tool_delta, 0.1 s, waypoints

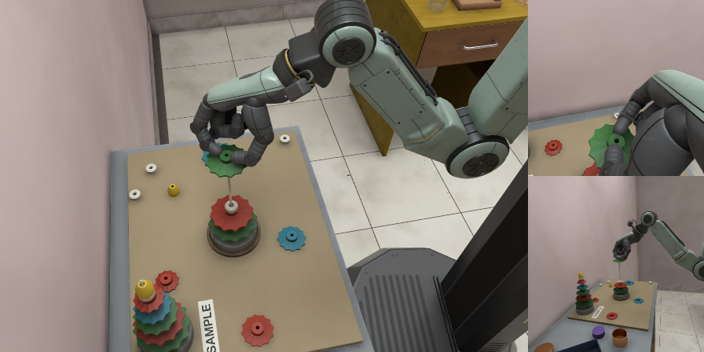R -56 549 464, -18 92 -35, -88 0 47, 6, tips 23 38 129, 25 72 131, 8 54 76, -14 52 67. Camera 782, 0 79 62, 100 0 0

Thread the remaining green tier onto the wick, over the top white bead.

R497500506500500500494t501506498i501493497m500500500r500499501
